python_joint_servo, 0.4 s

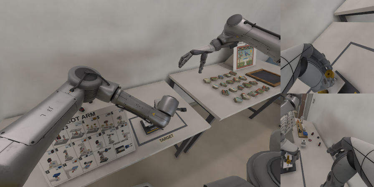R joints 66 84 -48 82 136 -78 -42, 619 -428 352, -9 25 -96, 49 85 17, 104, tips 9 -10 133, 25 112 135, 6 113 135, -11 113 131. L joints 94 5 -100 101 47 -79 120, 517 -230 107, 3 1 -100, -99 14 -3, 18, tips 16 -32 134, 25 -66 136, 8 -66 135, -11 -46 60. Torso joints 673. Base. Camera 138 -21 640, 74 -15 -66, -20 -98 0
right.servo_j([1.156, 1.471, -0.843, 1.425, 2.372, -1.355, -0.738])
right.gripper.move(0.104)
right.move_thumb(0.009, -0.010, 0.133)
right.move_index(0.025, 0.112, 0.135)
right.move_middle(0.006, 0.113, 0.135)
right.move_ring(-0.011, 0.113, 0.131)
left.servo_j([1.641, 0.080, -1.750, 1.759, 0.817, -1.387, 2.096])
left.gripper.move(0.018)
left.move_thumb(0.016, -0.032, 0.134)
left.move_index(0.025, -0.066, 0.136)
left.move_middle(0.008, -0.066, 0.135)
left.move_ring(-0.011, -0.046, 0.060)
torso.move(0.673)
base.move(0.000, 0.000, 0.000)

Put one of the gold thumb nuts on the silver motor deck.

right.move_middle(0.007, 0.113, 0.135)
left.servo_j([1.634, 0.084, -1.754, 1.764, 0.809, -1.385, 2.102])
left.gripper.move(0.003)
left.move_thumb(0.014, -0.046, 0.130)
left.move_index(0.024, -0.059, 0.133)
left.move_middle(0.006, -0.059, 0.133)
